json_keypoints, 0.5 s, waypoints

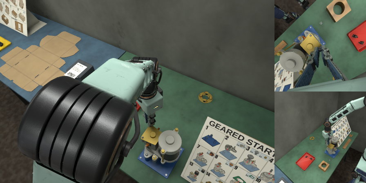R 454 74 1050, -1 0 -100, 39 92 -1, 10. Base. Camera 163 -159 1719, 45 42 -79, 58 -81 -10
{"arm": {"points": [454.7, 74.7, 1169.8, 448.0, 60.6, 1049.9, 459.4, 87.9, 1049.7]}, "base": [0.0, 0.0, 0.000]}

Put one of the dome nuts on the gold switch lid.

{"arm": {"points": [456.4, 73.5, 1158.7, 450.2, 60.8, 1038.8, 460.5, 85.2, 1038.6]}, "base": [-0.1, 0.1, 0.000]}
